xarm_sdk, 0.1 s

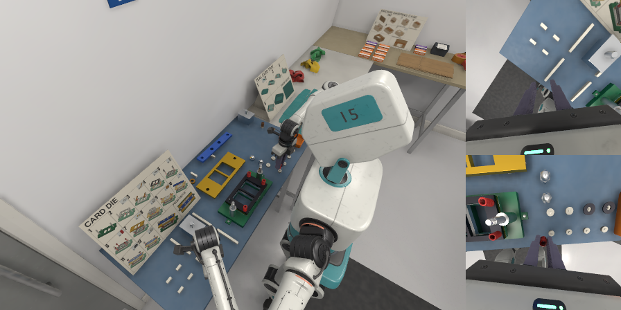R 299 -209 960, 0 0 -100, -26 -96 0, 18. L 311 384 1001, 0 0 -100, 70 -71 0, 38. Base. Camera 126 569 1896, 33 -57 -75, -86 -51 2
right.set_servo_cartesian([299.1, -208.8, 960.2, 179.8, -0.2, -15.4])
right.set_gripper_position(118)
left.set_servo_cartesian([311.0, 384.4, 1001.2, 180.0, -0.3, 44.5])
left.set_gripper_position(249)
base.move(0.0, 0.0, 0.0)

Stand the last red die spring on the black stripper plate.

right.set_servo_cartesian([305.4, -156.9, 986.2, 179.9, 0.0, -15.4])
right.set_gripper_position(0)
left.set_servo_cartesian([311.1, 384.7, 1001.0, 179.9, -0.2, 44.5])
base.move(0.0, 0.1, 0.0)
